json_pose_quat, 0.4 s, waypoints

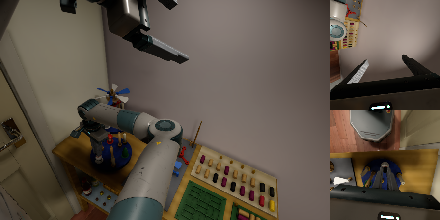R 437 241 891, -1 -1 -100, -1 100 -1, 14. L 519 -37 1503, 87 -20 -44, 46 65 61, 128. Base. Camera 163 -259 1610, 66 40 -63, 60 -79 12
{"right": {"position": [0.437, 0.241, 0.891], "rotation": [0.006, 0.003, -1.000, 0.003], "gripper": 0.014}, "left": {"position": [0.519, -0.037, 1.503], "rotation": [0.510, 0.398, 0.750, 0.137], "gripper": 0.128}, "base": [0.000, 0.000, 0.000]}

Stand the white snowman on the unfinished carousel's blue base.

{"right": {"position": [0.437, 0.241, 0.890], "rotation": [0.002, 0.003, -1.000, 0.003], "gripper": 0.043}, "left": {"position": [0.518, -0.038, 1.504]}}
